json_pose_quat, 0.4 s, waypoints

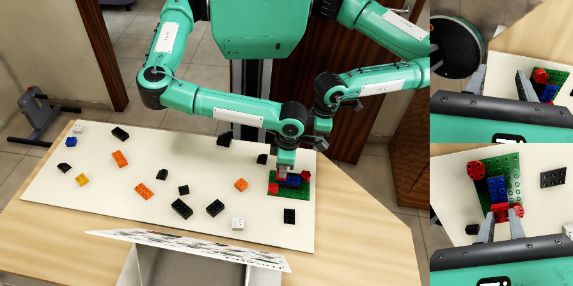R 568 60 85, 0 -1 -100, 99 -16 0, 25. L 452 180 91, 1 0 -100, 98 -18 1, 52. Base. Camera 1188 -89 877, -68 -5 -73, -3 100 -5
{"right": {"position": [0.568, 0.060, 0.085], "rotation": [0.003, 0.763, 0.646, -0.003], "gripper": 0.025}, "left": {"position": [0.452, 0.180, 0.091], "rotation": [0.002, 0.767, 0.641, 0.002], "gripper": 0.052}, "base": [0.000, 0.000, 0.000]}

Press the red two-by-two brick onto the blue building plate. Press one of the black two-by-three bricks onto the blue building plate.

{"right": {"position": [0.568, 0.057, 0.084], "rotation": [0.002, 0.764, 0.646, 0.000], "gripper": 0.000}, "left": {"position": [0.451, 0.178, 0.091], "rotation": [0.000, 0.766, 0.643, -0.003]}}
